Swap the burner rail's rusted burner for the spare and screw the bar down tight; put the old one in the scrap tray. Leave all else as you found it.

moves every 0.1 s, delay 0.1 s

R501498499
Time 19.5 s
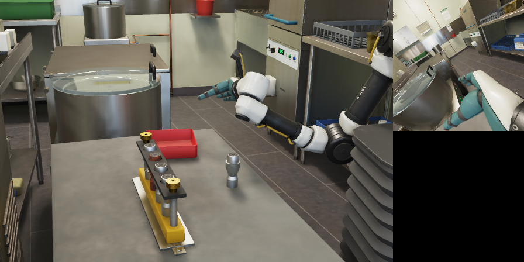C520 R510604612416540537541500591096t515488623i521606624m504606625r487607622l472604602e606629569

Rm500498500
Ri498500500m500481499r500489501l500498501
Ri496500500m500456485r500458494l502476507
Ri495500500m502445462r502437467l506446496
Rm502458456r503449447l507439468
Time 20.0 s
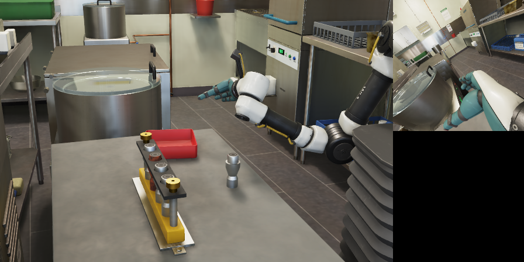C520 R510604612416540537541500591081t515488623i517606624m504562610r488563614l474578609e606629569

Ri498500500m502482468r502476456l504462454
Rr501496479l502488463
Rm500499494l500500483
Rm500500496r500501495l501500494
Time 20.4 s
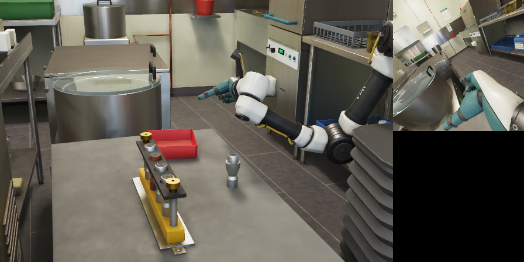C520 R510604612416540537541500591072t515488623i516605624m506544577r490539570l479539562e606629569

R501495499
R501489499r500500498e501491501
R501481499500500501500r500500499e502482501
R502473499e502475501
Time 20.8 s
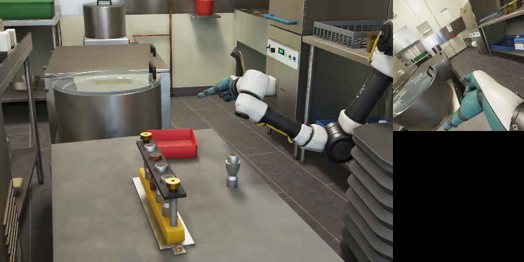C520 R510599612416540537541500591072t515488623i516605624m506544575r490540567l479539559e605626569

R502471499e500474500
R501472499e500474500
R500474499e500474500
R501478499e502476500
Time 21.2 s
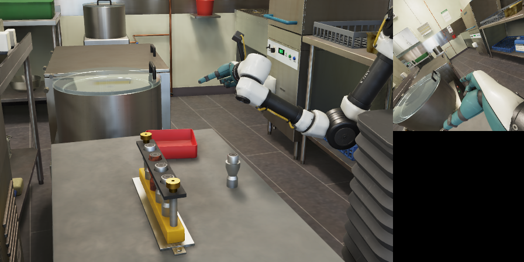C520 R510588612416539537541500591072t515488623i516605624m506544575r490540566l479539559e605615569

R501479499e503477501
R501478499e502477501
R501478499e502477501
R501478499e502476501
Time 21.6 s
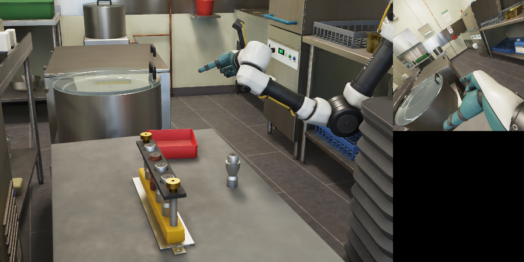C520 R510580612416540537541500591072t515488623i516605624m506544575r490540566l479539559e606606569

R501479499e503477501
R501482499e504477501
R501489499e504483501
R501496499500500499500
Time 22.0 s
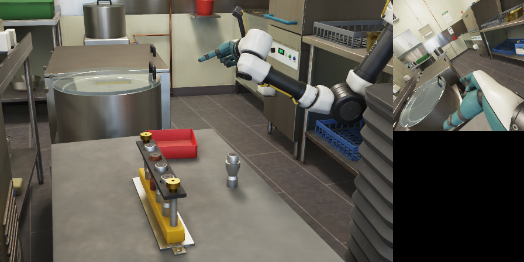C520 R510573612416539537541500591072t515488623i516605624m506544575r490540566l479539559e607597568

hold
hold
hold
hold
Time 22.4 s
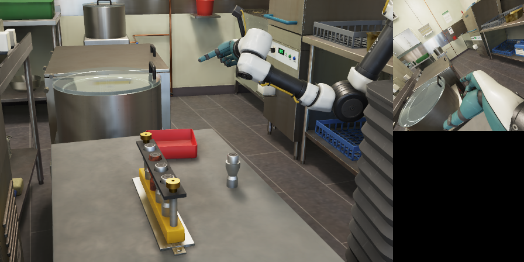C520 R510574612416540537541500591072t515488623i516605624m506544575r490540566l479539559e607597568

hold
B500501506
B499502518
B498504533
B497505547
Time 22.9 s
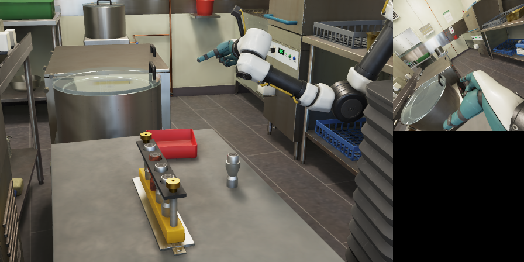C520 R507574607415540534538500593072t515488623i516605624m506544575r490540566l479539559e605597565

B496506558
B496507565
B496508571
B495508575
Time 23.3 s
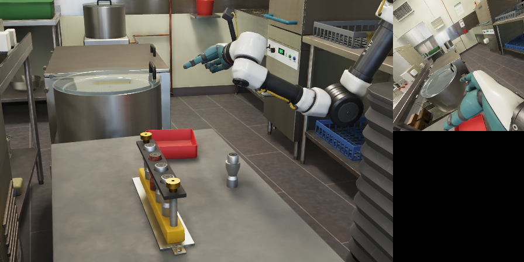C520 R495574578411540519521500598072t515488623i516605624m506544575r490540566l479539559e598597554

B495508576
B495508573
B496508568
B496507558
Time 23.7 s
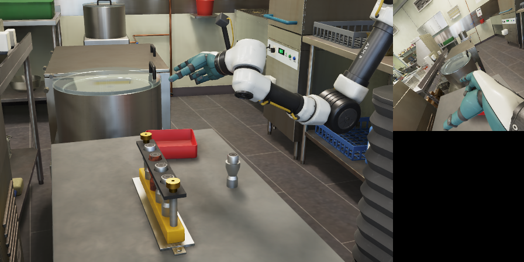C520 R486574540409540499499500600072t515488623i516605624m506544575r490540566l479539559e592597539

B497505548
B498504536
B499502521
R501498500
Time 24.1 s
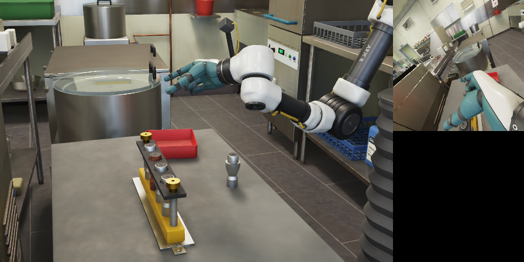C520 R486574517409540487486500599072t515488623i516605624m506544575r490540566l479539559e591597531

hold
hold
hold
hold
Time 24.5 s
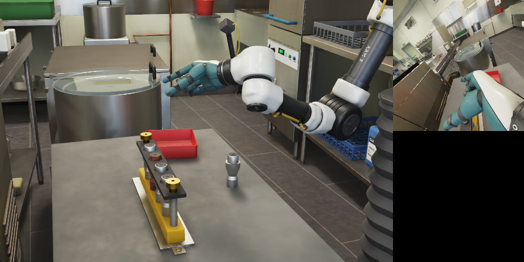C520 R485574516409540487486500599072t515488623i516605624m506544575r490540566l479539559e591597531

R499499500501498498500t500508502i500493502
R496501502503496495500t500512501i500489501
R492502505506494491500t500511501i500488501
R489504506507492488500t500511500i500488500
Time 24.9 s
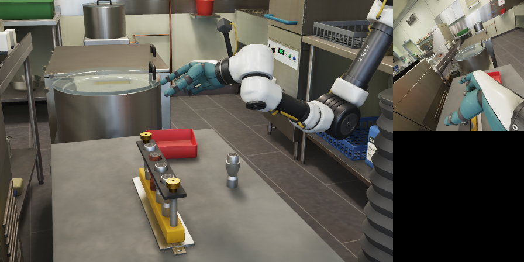C520 R484575517413547484481497598056t515499625i516594625m506544575r490540566l479539559e589596533

R487506506508491486500t500511500i500488500
R487508506508490485500t500512500i500488500
R488509505509490484500t500511500i500488500
R488509505509490484500t500510500i500495500
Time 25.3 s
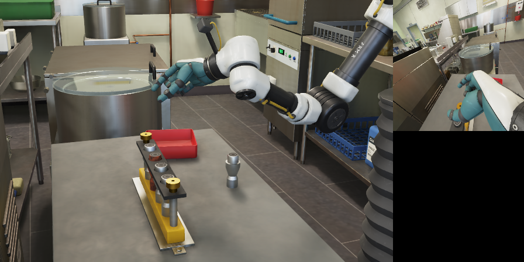C520 R478580519427566480466491594036t515512625i516580625m506544575r490540566l479539559e582593538

R489509505509490485500t500503500i500495500
R490510504509490485500t500502500
R491512504509490485500t500503500
R491512503508490485500t501515497i501485497m500500498r500500499l500501499
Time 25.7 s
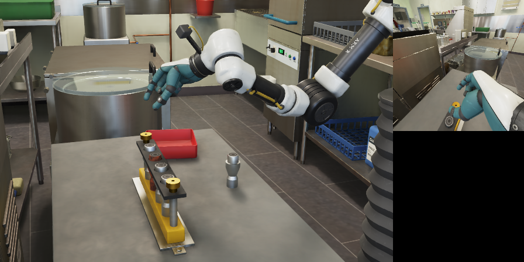C520 R474585521446582481451488586028t515517625i516575626m506544575r490540566l479539559e576589540

R492513502508490485500t500502500i499499500m500499500r500500499l500501500
R493513502509490485500r500499500
R494514502509490485500m500500501r500500501l500500501
R494514501509490485500
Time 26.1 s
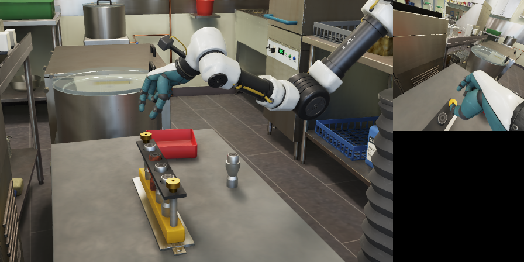C520 R471592522468594485437490577024t515520625i515574625m506543574r490540566l479540559e570584538

R495515501509490485500i500501500
R496515500508490485500
R498514499508491486500
R499513499507491487500
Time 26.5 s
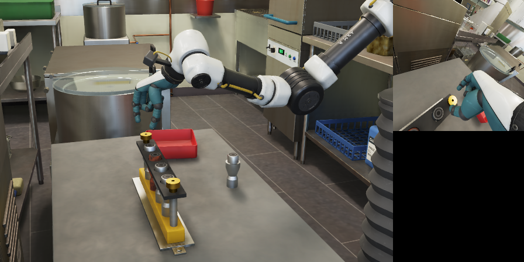C520 R470599523490599494425496567026t515519625i515575626m506543574r490540567l479539560e566580534

R500512499506494491500r500500499
R500511500504496495500
R501510499
R501509500500500499500
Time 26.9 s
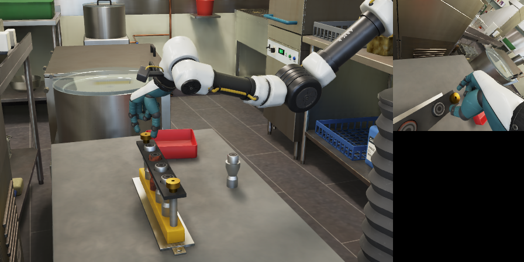C520 R470605523500600500421500561026t515519625i515575626m506543574r490540566l479539560e564578531

R502506500
hold
hold
hold
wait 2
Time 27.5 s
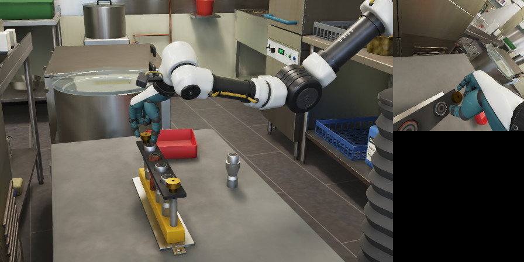C520 R470607523500600500421500562026t515519625i515575626m506543574r490540566l479539560e564578531

hold
R502496499
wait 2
R502497500
hold
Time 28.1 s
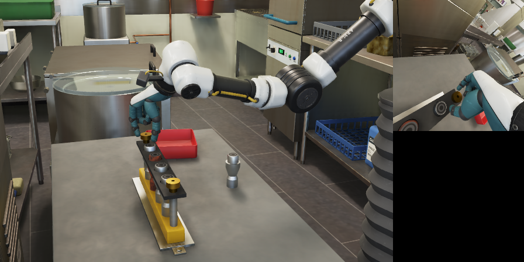C520 R470606523500600500421500562026t515519625i515575626m506543574r490540566l479539560e564578531

hold
R503499502500497501500t500506500i500495500
R504500503500495501500
Rt500506500i500495500
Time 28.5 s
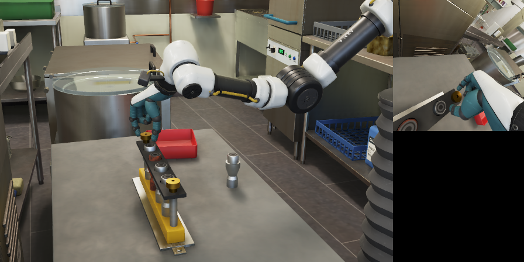C520 R471607523500600500419500559020t515523625i515571626m506543574r490540566l479539560e565580533

Rt500505500i500494500
Rt500505500i500494500
Rt500505500i500494500
Rt500501500i500498500
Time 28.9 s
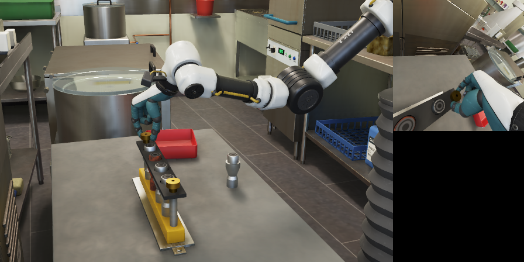C520 R471607524500600500419500558013t515527625i515567626m506543574r490540566l479539560e566580533

Rt501515495i502484495m500500498r500500499l500500499
Rt503530488i505469487m500500497r500500497l500500497
Rt505540481i508460479m500500497l501500497
Rm500500497r500500497
R501498499500496500500t505539481i507461479m500500497r500500497l501501498
R501498500500480500500t505536483i507463482m500500497l501501498
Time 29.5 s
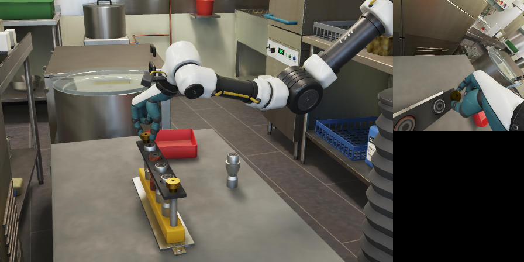C520 R471607524500600500419500558010t514530624i515565625m506544571r490540563l479539557e566580534

R501498501500462500500t504529488i505470487m500500497r500500497l500500498
R501498501500452500500t504521493i504478492m500500497r500500497l500500498
R501498500500450500500t504522492i503476491m500500497l500500498
R501498499500450500500t505526490i502472488m500500497r500501497l500501498
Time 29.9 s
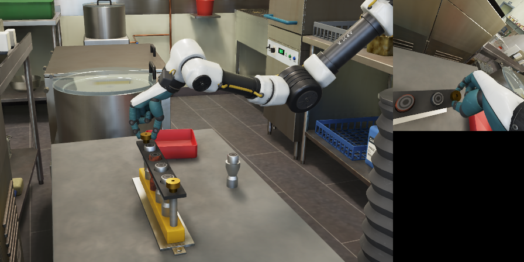C520 R470607524500600500400500509010t514530624i517565626m506544567r490540559l479540554e568581550

R501498499499450500500t505530487i504469486m500500497l500501498
R501498499499451500500t506534485i505465483m500501498
R502498499499453500500t509539481i504461479m500501498r500501499l500501499
R501498499499455500500l500501499
